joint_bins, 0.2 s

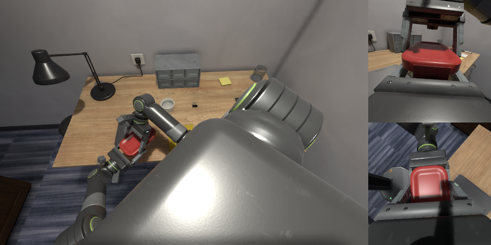R joints 13 3 95 38 -102 -77, 470 -123 907, 0 55 -84, 100 0 0, 97. L joints 29 -11 24 91 -75 51, 470 -130 866, 0 -100 0, -100 0 0, 94. Torso joints 850. Camera 102 -53 1547, 35 -40 -85, -75 -66 0

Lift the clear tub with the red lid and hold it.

128 128 128 128 128 128 202 128 128 127 128 128 128 126 128
